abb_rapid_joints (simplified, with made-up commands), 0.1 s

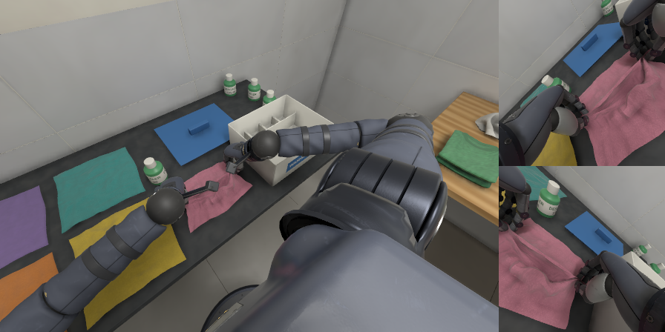R joints -13 72 -13 129 28 -55 57, 420 -334 42, 4 4 -100, 100 -6 4, 1, tips 17 41 122, 21 58 124, 4 57 125, -12 55 122, -28 57 109. L joints 54 3 -85 98 17 -79 69, 452 -150 41, 5 -5 -100, -92 39 -7, 0, tips 16 -42 123, 21 -55 125, 4 -54 125, -12 -50 122, -28 -52 109. Torso joints 697. Base. Head -48 52. Camera 100 -56 601, 41 -46 -79, -74 -67 0
T_ROB_R: MoveAbsJ [-12.8,71.6,-13.3,128.7,27.9,-54.6,57.3], v10, fine, tool0;
T_ROB_R: g_MoveTo 1.4;
T_ROB_R: Set_thumb [16.8,41.2,121.9];
T_ROB_R: Set_index [20.7,57.8,124.4];
T_ROB_R: Set_middle [3.9,57.3,124.5];
T_ROB_R: Set_ring [-12.4,54.9,122.1];
T_ROB_R: Set_little [-27.5,56.5,109.4];
T_ROB_L: MoveAbsJ [53.6,3.4,-84.6,97.7,16.7,-79.5,69.1], v10, fine, tool0;
T_ROB_L: g_MoveTo 0.0;
T_ROB_L: Set_thumb [16.0,-41.7,122.9];
T_ROB_L: Set_index [21.1,-55.3,125.3];
T_ROB_L: Set_middle [4.2,-54.3,124.7];
T_ROB_L: Set_ring [-12.2,-50.4,121.6];
T_ROB_L: Set_little [-27.6,-52.3,109.3];
Set_torso [696.7];
Set_base [0.0,0.0,0.0];
Set_head [-48.1,52.0];

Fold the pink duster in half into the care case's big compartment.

T_ROB_R: MoveAbsJ [-12.9,73.7,-11.8,130.0,30.0,-55.3,58.0], v100, fine, tool0;
T_ROB_R: g_MoveTo 0.0;
T_ROB_R: Set_thumb [16.3,47.7,119.5];
T_ROB_R: Set_index [20.7,51.8,123.4];
T_ROB_R: Set_middle [4.3,56.4,123.2];
T_ROB_R: Set_ring [-12.4,54.5,122.0];
T_ROB_L: MoveAbsJ [54.5,3.2,-83.5,98.9,17.8,-81.1,68.5], v100, fine, tool0;
T_ROB_L: Set_thumb [16.0,-51.7,118.9];
T_ROB_L: Set_index [20.0,-48.3,123.2];
T_ROB_L: Set_middle [4.7,-52.9,123.9];
T_ROB_L: Set_ring [-12.2,-50.3,121.6];
T_ROB_L: Set_little [-27.4,-53.0,109.3];
